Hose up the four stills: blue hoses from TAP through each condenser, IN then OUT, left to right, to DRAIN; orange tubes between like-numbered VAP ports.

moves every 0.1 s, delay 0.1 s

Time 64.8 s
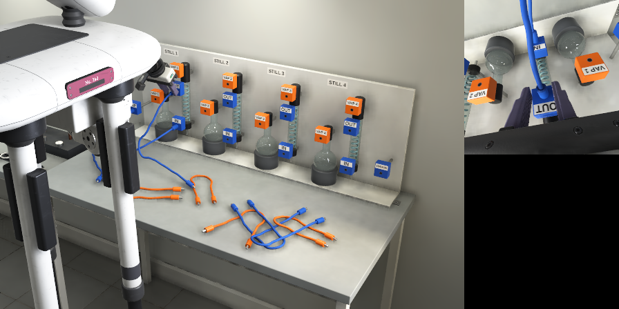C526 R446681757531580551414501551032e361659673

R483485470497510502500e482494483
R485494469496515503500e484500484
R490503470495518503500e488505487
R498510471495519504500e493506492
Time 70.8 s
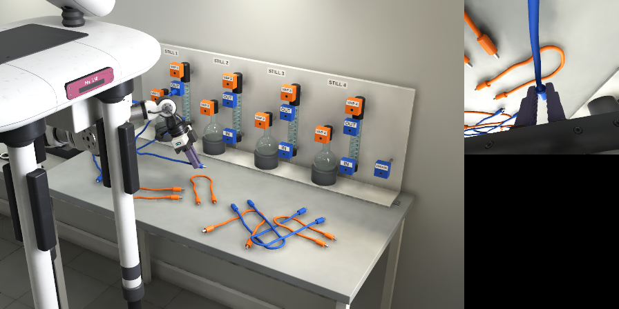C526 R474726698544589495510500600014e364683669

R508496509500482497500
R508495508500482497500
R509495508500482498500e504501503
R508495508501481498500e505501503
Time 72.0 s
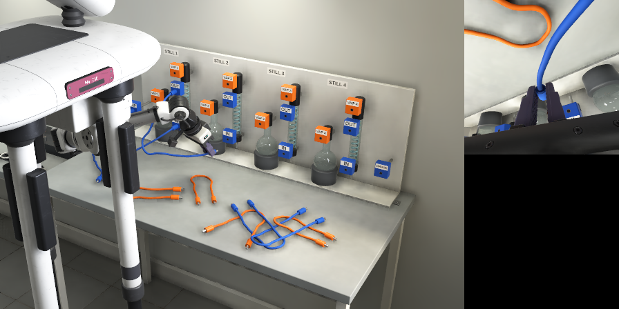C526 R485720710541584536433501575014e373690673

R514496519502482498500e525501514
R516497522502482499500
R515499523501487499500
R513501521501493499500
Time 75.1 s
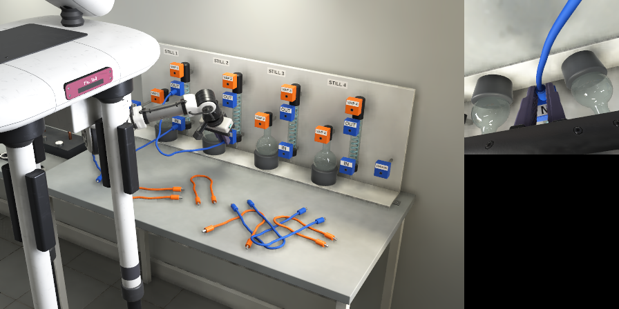C526 R496719731528584547414500551014e394687684

R506501512504500500500
hold
hold
R506501512504500498500
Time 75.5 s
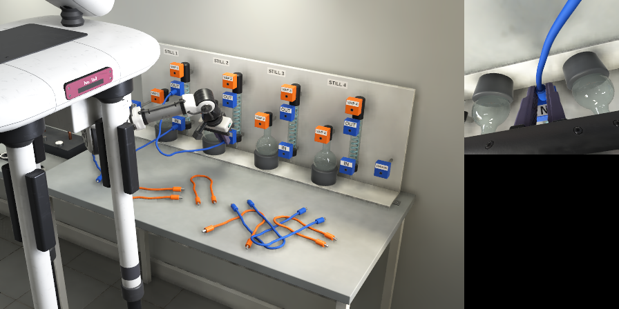C526 R496719731529584546414501551014e393688684

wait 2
R507501513508500505500
R508501515510501509500e516485511
R508501515505501501500
R508501514499500488500
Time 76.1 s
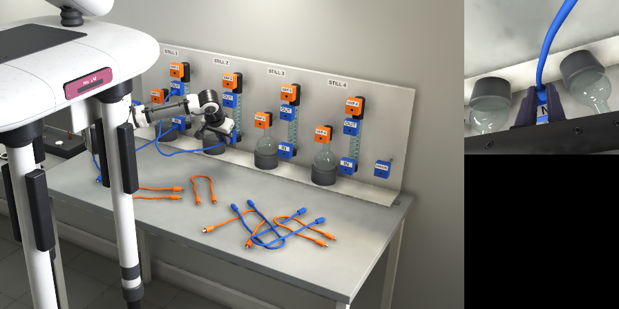C526 R496719731521584550414491551015e396685686

R508501514495500482500
R508501514495500483500
R508501514502500494500
R507501514509500505500e509490507
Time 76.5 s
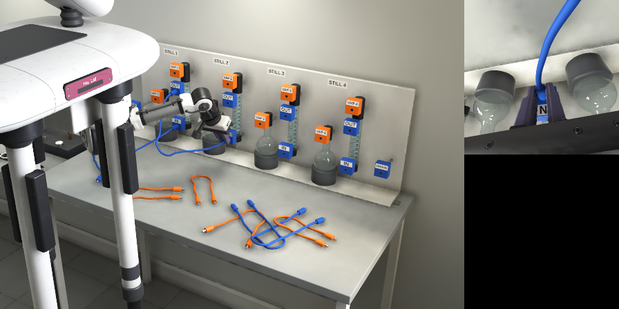C526 R496719731535584542414510551014e392690682

R508501514509500506500
hold
hold
R503500506
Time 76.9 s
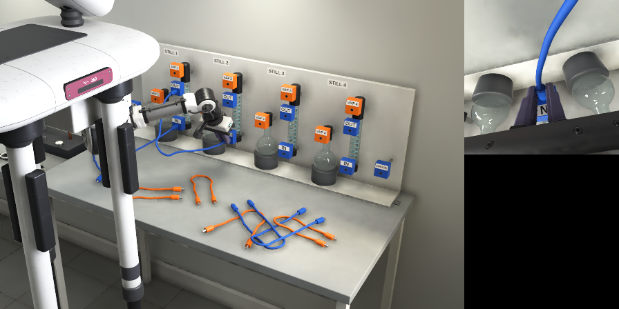C526 R496719731528585546414501551014e394687684

R499500500
R499500499
R499500499
R499500499501500499500
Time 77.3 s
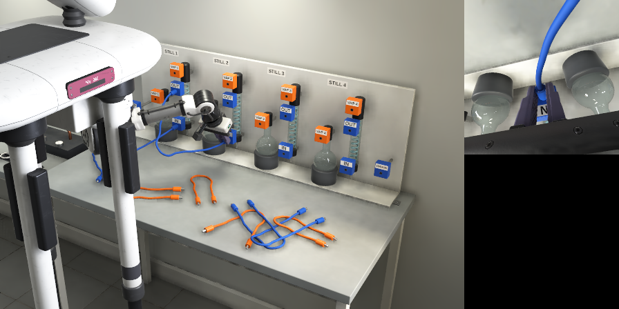C526 R496719731529583548414501551014e392688683

hold
hold
R499499499500500500518
hold
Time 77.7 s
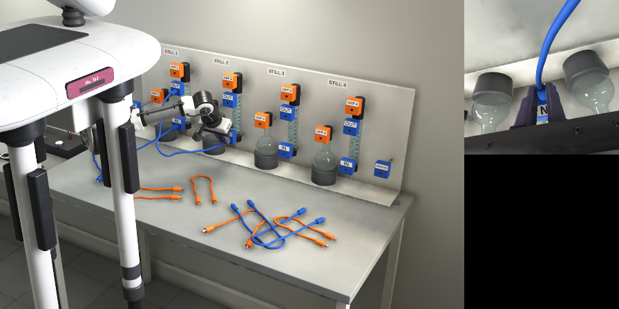C526 R496719731530582549414501551014e392689683

hold
hold
hold
hold
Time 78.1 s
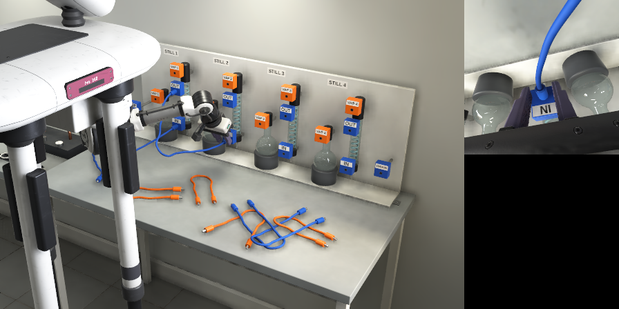C526 R495719731530582549414501551032e392689683

R499499498
R496492492
R491483485500501501500
R485477475498504502500e485488499
R480475467495508503500e480485498
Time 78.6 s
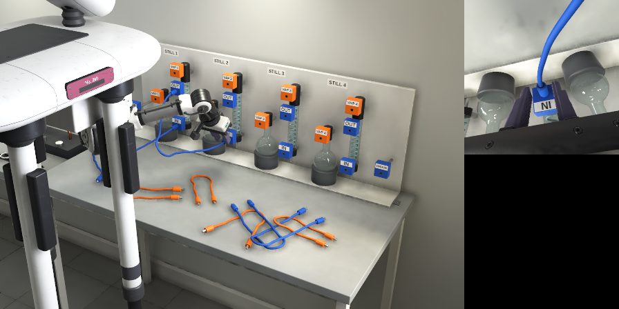C526 R494715727530582549414501552032e390688682

R477479463492511505500e480486497
R477483462491514507500e483487497
R478485462491515508500e485487497
R478485462491515509500e488484499
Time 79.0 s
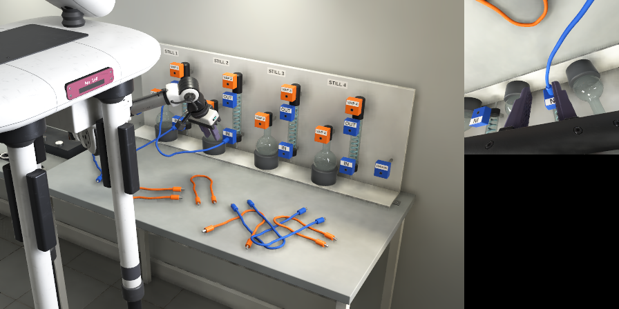C526 R485706712531588536423501564032e381682681

R477485462491516509500
R477486462492516510500
R477485463492515510500e490474501
R478485463493515510500e488463501
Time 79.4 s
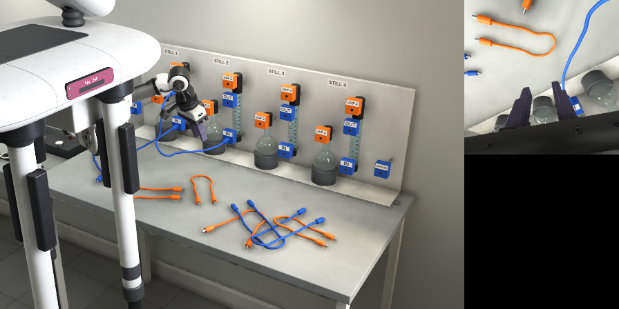C526 R475699696525595519440500580032e376676680

R480487467494513509500e489462500
R484490474495510508500e493467500
R492495486497506505500e495478500
R498498495e497492500
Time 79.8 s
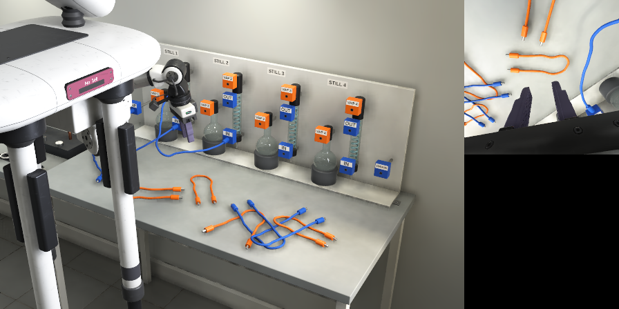C526 R467694682515599507456501590032e372661680

hold
hold
hold
B500497500
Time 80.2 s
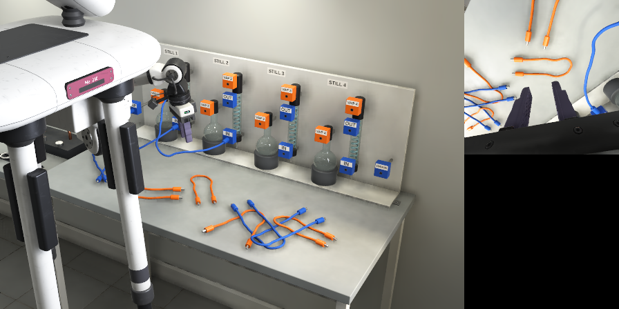C526 R466693680514599505458501591032e371659680

B500490500
B500483500
B500476500
B500471499
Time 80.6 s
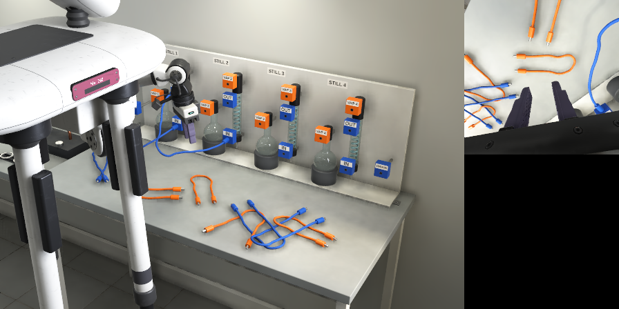C526 R471693678514599505458501591032e375659678

R500500500 B500466499
B501463499
B501461500
B501460500
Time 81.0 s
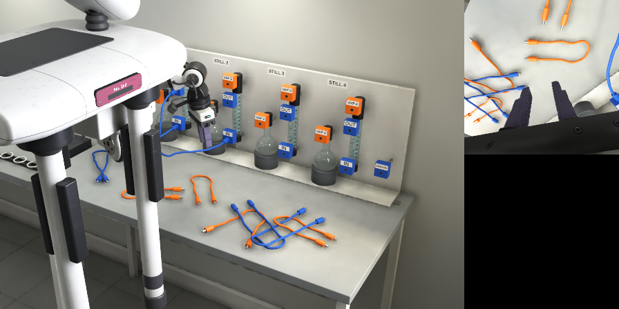C526 R484693670514599505458501591032e387659671

B500460500
B500462499
B500466499
B500470500
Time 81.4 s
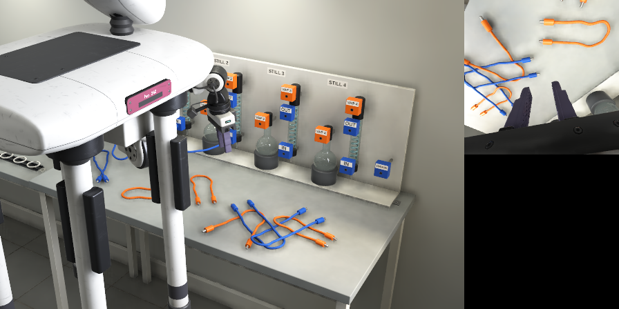C526 R499693661513599505458501591032e403659663

B500475500
B501481500
B501487500
hold
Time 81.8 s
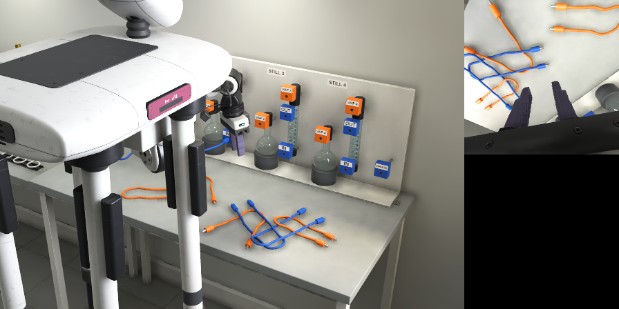C526 R508693657513599506458501591032e412659657

hold
hold
hold
hold
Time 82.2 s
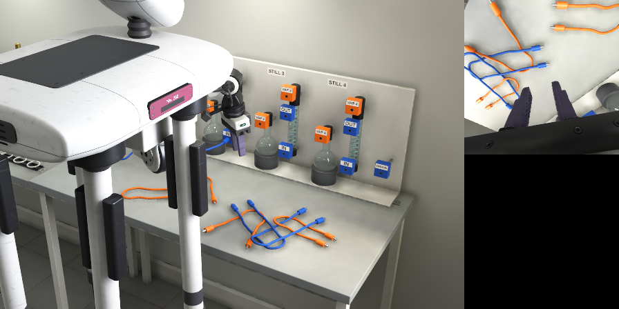C526 R508693657514599505458501591032e414659657

R487504505500505499500
R472507511501511498500
R461510515501515497500
R455512517501517496500
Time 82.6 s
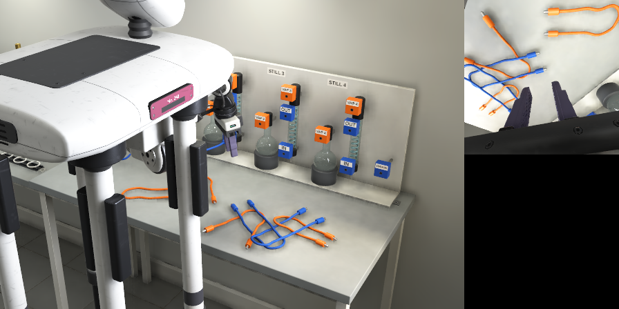C526 R500695660516599505468500595032e407662652

R453513518501518496500e461522455
R452513519501519497500
R452513519500519497500
R452514518500519496500
